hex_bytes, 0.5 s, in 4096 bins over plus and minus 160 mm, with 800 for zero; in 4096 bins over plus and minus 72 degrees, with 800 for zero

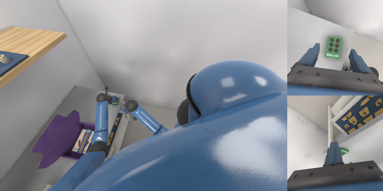R -137 740 336, -28 91 30, -72 0 -69, 0. L -275 754 449, 2 86 50, 100 0 -5, 81. Base. Head -34 57. Camera 1675, 0 84 54, 100 0 0

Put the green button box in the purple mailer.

800800800800800800FC875C7DCACD8077FF7F3244800800800800800
